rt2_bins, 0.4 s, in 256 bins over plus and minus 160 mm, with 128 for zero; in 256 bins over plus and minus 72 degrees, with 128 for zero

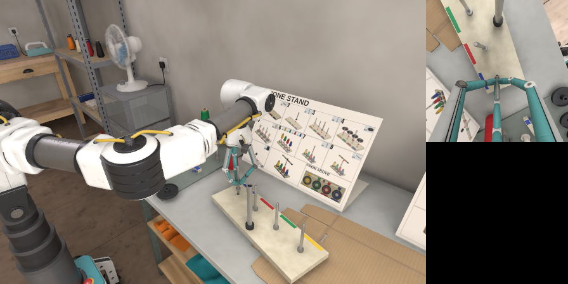R 570 -471 77, -1 0 -100, -46 89 1, 3, tips 0 -8 199, 7 4 199, -7 4 199. Base. Camera 73 -961 630, 55 67 -50, 75 -66 -6

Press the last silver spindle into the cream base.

0 126 128 128 128 128 128 255 128 128 128 128 128 128 128 128 128 128 128 128
